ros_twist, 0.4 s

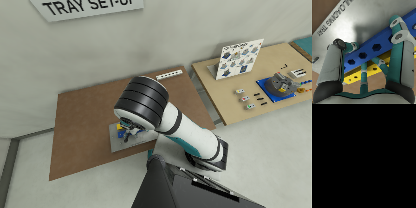R 94 411 28, 0 0 -100, 83 56 0, 47, tips 0 -34 147, 90 -32 144, 17 25 145, -18 25 146, -92 -33 143. Base. Head 18 66. Camera -4 208 875, 39 12 -91, 30 -95 0

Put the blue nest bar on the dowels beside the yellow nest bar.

twist: {linear: {x: -0.001, y: 0.000, z: -0.002}, angular: {x: 0.00, y: 0.00, z: 0.00}}
gripper: {position: 0.058}
thumb: {thumb_x: 0.000, thumb_y: 0.000, thumb_z: 0.000}
index: {index_x: 0.000, index_y: 0.000, index_z: 0.000}
middle: {middle_x: 0.006, middle_y: 0.007, middle_z: 0.002}
ring: {ring_x: -0.007, ring_y: 0.009, ring_z: 0.000}
little: {little_x: 0.001, little_y: 0.004, little_z: -0.001}
cmd_vel: {linear: {x: 0.000, y: 0.000}, angular: {z: 0.000}}
head: {pan: 0.00, tilt: 0.00}
